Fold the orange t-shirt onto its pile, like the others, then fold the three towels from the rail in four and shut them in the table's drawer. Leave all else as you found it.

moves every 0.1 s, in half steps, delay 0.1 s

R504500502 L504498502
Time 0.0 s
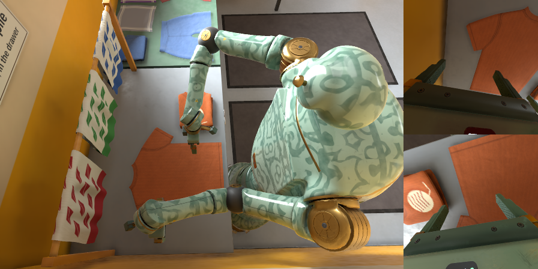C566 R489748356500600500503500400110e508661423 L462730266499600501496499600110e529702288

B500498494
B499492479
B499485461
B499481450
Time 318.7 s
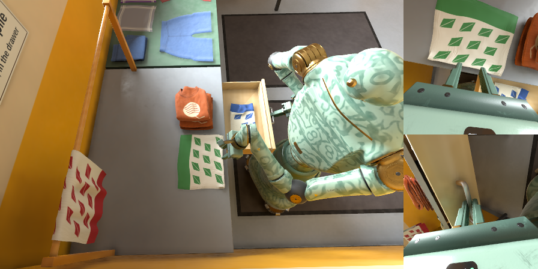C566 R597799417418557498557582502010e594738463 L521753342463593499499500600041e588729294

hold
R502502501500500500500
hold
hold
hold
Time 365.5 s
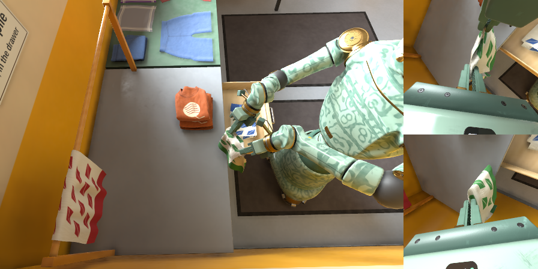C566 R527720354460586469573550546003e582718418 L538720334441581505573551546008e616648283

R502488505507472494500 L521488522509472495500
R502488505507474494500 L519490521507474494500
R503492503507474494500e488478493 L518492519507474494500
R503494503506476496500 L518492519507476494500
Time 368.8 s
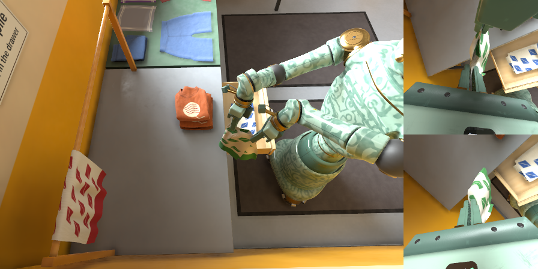C566 R528716356483593466550538578003e577709418 L548716344450586491550537578008e616638298

B495486511
B493481515
B491476520
B489471524
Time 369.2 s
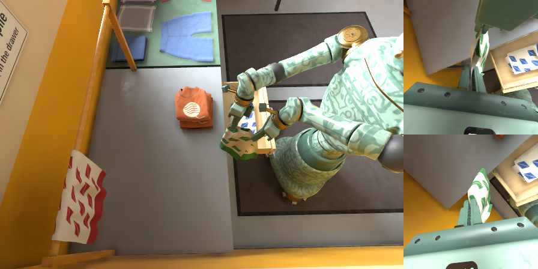C566 R530716358484593466547538580003e576709421 L551716346450586489546537581008e621638304

B488467527
R501502503 B487463530
B486460533
B485456536
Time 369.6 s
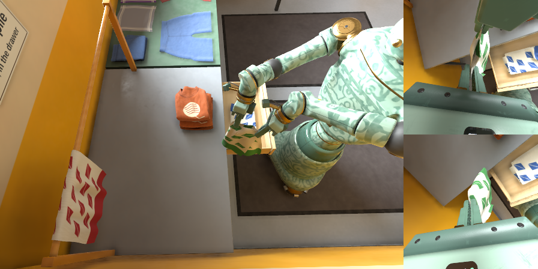C566 R533716361487593465540538583003e573709428 L554716351451586485540537584008e628638315

B484453538
B483451539
B483450540
B483449542
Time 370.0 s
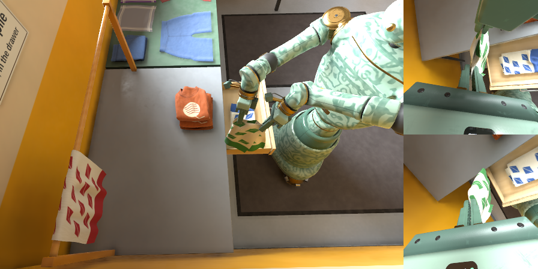C566 R536716365491593463530538587003e569709437 L559716358453586480530537588008e637638332

L500502500 B483449543
B482448542
B482449541
B483450541
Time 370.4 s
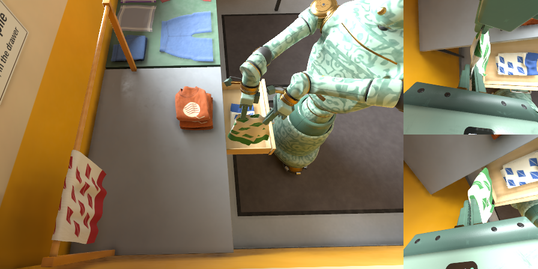C566 R540716370496593462519538591003e563709446 L563716366456586474519537591007e644638350

B484452539
B484454537
B485457535
B486461533
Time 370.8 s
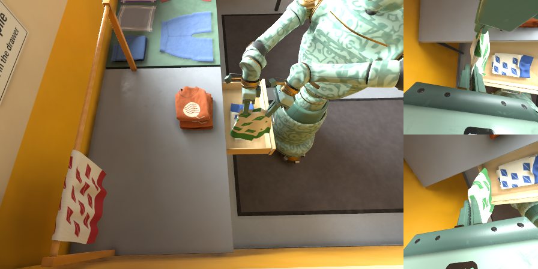C566 R542716376500593462508538592003e557709453 L566716374460586469508537593007e648638367

B487464529
B489468526
B491473522
B492478518
